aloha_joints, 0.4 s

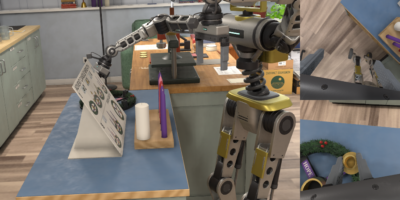R joints 90 76 -118 63 -67 31 -14, 508 -611 926, 57 -8 -82, -13 -99 0, 28. L joints -35 137 42 86 127 -90 26, 457 306 1204, 0 0 -100, 0 -100 0, 110. Torso joints 469. Base. Camera 1261 1358 1507, -46 -83 -30, -87 49 -4
[-0.606, 2.387, 0.733, 1.494, 2.215, -1.570, 0.448, 1.00, 1.568, 1.318, -2.060, 1.100, -1.177, 0.534, -0.251, 0.25, 0.469, 0.000, 0.000, 0.000]

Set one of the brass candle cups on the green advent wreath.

[-0.606, 2.387, 0.733, 1.493, 2.215, -1.570, 0.448, 1.00, 1.560, 1.316, -2.060, 1.099, -1.172, 0.526, -0.254, 0.36, 0.469, 0.000, 0.000, 0.000]
